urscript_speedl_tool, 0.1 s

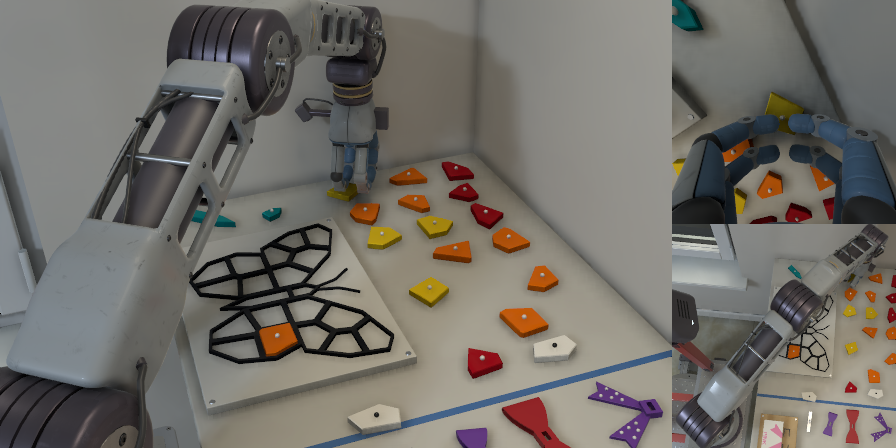R 0 652 1173, 0 100 0, 22 0 98, 8, tips 18 -12 130, 18 13 131, -18 13 130, -18 -13 130. Base. Camera 1468, -3 52 85, 100 5 0

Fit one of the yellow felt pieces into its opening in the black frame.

speedl(in_tool([0.002, 0.006, 0.021, 0.00, 0.00, 0.00]), a=5)
rq_move(254)
set_thumb([0.000, 0.012, 0.001])
set_index([0.000, -0.021, 0.001])
set_middle([0.000, -0.029, 0.000])
set_ring([0.000, 0.029, 0.000])
set_base([0.000, 0.000, 0.00])
